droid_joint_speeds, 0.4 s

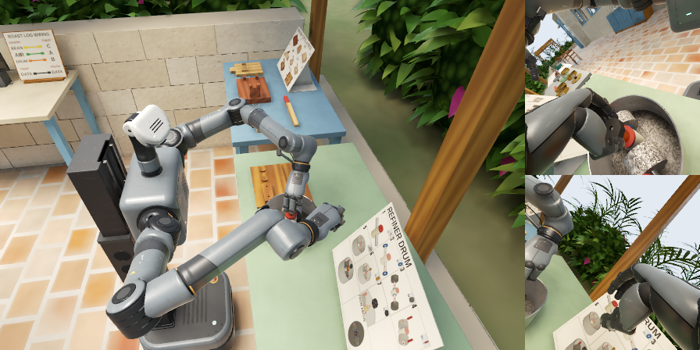R joints 69 113 -48 119 128 -32 -11, 569 -281 290, 41 29 -87, 71 49 50, 36, tips 17 20 123, 26 73 125, 6 73 125, -13 41 66. L joints 94 46 -70 93 129 -70 -49, 511 -58 139, 0 -1 -100, 38 92 -1, 32, tips 17 -21 123, 26 -70 125, 6 -70 124, -13 -42 57. Torso joints 542. Base. Camera 326 -835 1011, 8 73 -67, 99 -12 -2

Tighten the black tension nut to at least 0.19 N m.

[0.00, -0.02, 0.00, -0.01, -0.02, 0.00, 0.01, 0.62, 0.000, 0.000, 0.000, 0.000, 0.000, 0.000, 0.000, 0.000, 0.000, 0.000, 0.000, 0.000, -0.01, -0.44, 0.15, -0.62, 0.13, -0.79, -0.96, 0.84, 0.000, 0.000, 0.000, 0.000, 0.000, 0.000, 0.000, 0.000, 0.000, 0.000, 0.000, 0.000, 0.000, 0.000, 0.000, 0.000]
